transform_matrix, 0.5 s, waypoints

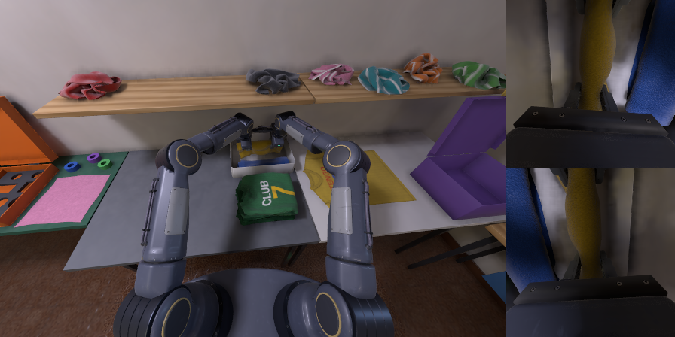R 749 -96 77, 43 15 -89, 89 10 45, 34. L 736 30 75, 45 -6 -89, -89 -10 -45, 35. Base. Head 0 48. Camera 54 0 654, 67 0 -74, 0 -100 0
right matrix: -0.156 0.888 0.433 0.749 0.983 0.098 0.154 -0.096 0.095 0.450 -0.888 0.077; gripper: 0.034
left matrix: 0.059 -0.889 0.454 0.736 -0.994 -0.096 -0.059 0.030 0.096 -0.447 -0.889 0.075; gripper: 0.035
base: 0.000 0.000 0.000
head: 0.002 0.837

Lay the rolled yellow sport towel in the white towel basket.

right matrix: -0.155 0.892 0.425 0.750 0.983 0.098 0.154 -0.096 0.096 0.442 -0.892 0.075
left matrix: 0.060 -0.892 0.448 0.736 -0.994 -0.095 -0.057 0.029 0.093 -0.442 -0.892 0.073; gripper: 0.034
head: 0.005 0.836
